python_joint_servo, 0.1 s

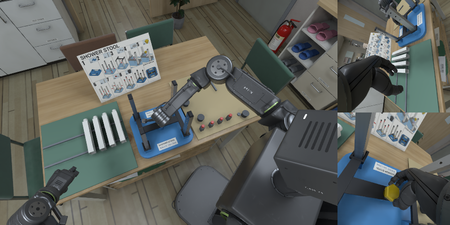R joints 98 12 -124 92 76 -76 136, 524 -58 846, -9 14 -99, 60 -78 -17, 24, tips -6 22 101, 24 57 104, 5 62 105, -9 36 47, -18 35 43. L joints 62 64 -48 78 101 -72 -74, 580 389 991, 33 11 -94, -28 96 1, 35, tips 13 -16 105, 20 -63 106, 5 -63 106, -8 -34 56, -18 -33 50. Torso joints 699. Base. Camera 254 223 1683, 28 -37 -88, -78 -63 2
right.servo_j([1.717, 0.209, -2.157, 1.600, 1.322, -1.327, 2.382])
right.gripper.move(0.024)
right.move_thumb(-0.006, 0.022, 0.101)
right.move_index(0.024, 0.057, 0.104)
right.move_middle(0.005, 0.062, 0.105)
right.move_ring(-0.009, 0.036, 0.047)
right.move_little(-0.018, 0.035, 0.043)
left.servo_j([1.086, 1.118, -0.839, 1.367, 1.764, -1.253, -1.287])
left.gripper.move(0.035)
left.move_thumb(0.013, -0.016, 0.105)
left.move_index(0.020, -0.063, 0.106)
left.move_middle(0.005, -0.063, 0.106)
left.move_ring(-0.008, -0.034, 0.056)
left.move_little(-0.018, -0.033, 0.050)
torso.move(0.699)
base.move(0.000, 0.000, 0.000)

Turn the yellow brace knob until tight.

right.servo_j([1.719, 0.206, -2.151, 1.594, 1.346, -1.346, 2.391])
right.gripper.move(0.026)
right.move_thumb(-0.005, 0.021, 0.101)
right.move_index(0.024, 0.058, 0.105)
right.move_middle(0.005, 0.063, 0.105)
left.servo_j([1.085, 1.120, -0.838, 1.370, 1.764, -1.252, -1.286])
left.move_ring(-0.008, -0.034, 0.055)
left.move_little(-0.018, -0.033, 0.049)
base.move(0.000, 0.000, -0.001)
